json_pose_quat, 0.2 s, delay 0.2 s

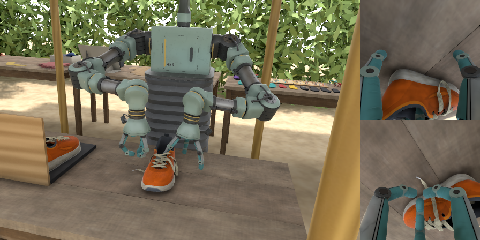R 491 -95 60, 0 0 -100, -34 94 0, 14, tips 0 -15 133, 13 8 133, -13 7 133. L 419 70 30, 9 -13 -99, 47 88 -8, 142, tips 0 82 146, 71 -41 146, -71 -41 147. Base. Camera 1448 172 535, -94 -11 -32, -13 99 5
{"right": {"position": [0.491, -0.095, 0.060], "rotation": [0.002, 0.171, -0.985, 0.000], "gripper": 0.014, "thumb": [0.000, -0.015, 0.133], "index": [0.013, 0.008, 0.133], "middle": [-0.013, 0.007, 0.133]}, "left": {"position": [0.419, 0.070, 0.030], "rotation": [0.060, 0.239, 0.968, -0.054], "gripper": 0.142, "thumb": [0.000, 0.082, 0.146], "index": [0.071, -0.041, 0.146], "middle": [-0.071, -0.041, 0.147]}, "base": [0.000, 0.000, 0.000]}

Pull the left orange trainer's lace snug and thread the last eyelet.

{"right": {"position": [0.492, -0.096, 0.047], "rotation": [0.001, 0.186, -0.983, 0.000], "thumb": [0.000, -0.016, 0.133]}, "left": {"position": [0.419, 0.070, 0.026], "rotation": [0.059, 0.240, 0.968, -0.054], "middle": [-0.072, -0.041, 0.147]}}
